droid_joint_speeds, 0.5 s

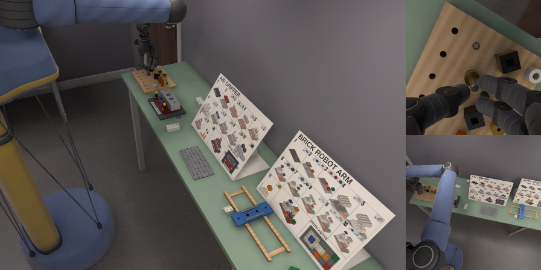R joints 81 13 -104 88 -70 -12 156, 756 82 75, 8 4 -100, 99 14 9, 7, tips 0 -15 176, 15 15 178, -15 14 178. Torso joints 912. Base. Camera -207 -1364 1004, 54 54 -65, 73 -69 4

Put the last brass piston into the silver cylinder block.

[0.00, 0.00, 0.00, 0.00, 0.00, 0.00, 0.00, 0.99, 0.000, 0.006, -0.001, 0.000, -0.004, -0.001, 0.000, -0.007, 0.000, 0.000, 0.000, 0.000, 0.000]
